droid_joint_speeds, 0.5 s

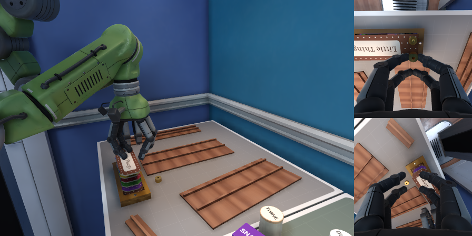R joints -29 -54 71 98 113 156 -9, 290 -80 140, 0 0 -100, -88 47 0, 28, tips 18 -22 147, 18 22 147, -18 22 146, -18 -22 147. L joints -27 -50 64 95 125 141 62, 302 87 93, 0 1 -100, -1 100 1, 14, tips 19 15 146, 18 -15 146, -18 -6 143, -18 6 143. Torso joints 754. Base. Camera 241 -589 386, 30 90 -31, 94 -33 -5

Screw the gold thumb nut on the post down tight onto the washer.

[0.00, -0.01, 0.02, -0.01, -0.01, 0.01, -0.01, 0.78, 0.000, 0.000, 0.000, 0.000, 0.000, 0.000, 0.000, 0.000, 0.000, 0.000, 0.000, 0.000, -0.16, -0.20, 0.26, -0.15, 0.13, -0.19, -1.93, 1.00, 0.000, 0.011, 0.005, 0.000, -0.019, 0.007, 0.000, -0.016, 0.008, 0.000, 0.015, 0.008, -0.003, 0.000, 0.000, 0.000]
